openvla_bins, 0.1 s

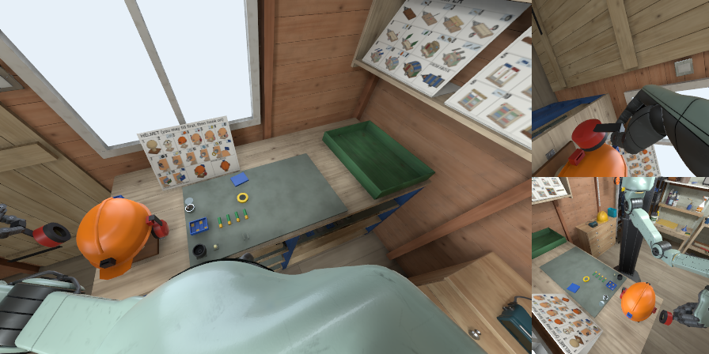R -718 139 507, 43 26 86, -61 -62 49, 2, tips 20 41 148, 21 72 150, 8 53 81, -13 50 71. Base. Head -36 52. Camera 780, 0 -62 -78

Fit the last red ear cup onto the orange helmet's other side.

131 142 139 127 133 139 0 128 128 128 128 128 128 128 128 128 128 128 128 128 128 128 128 128
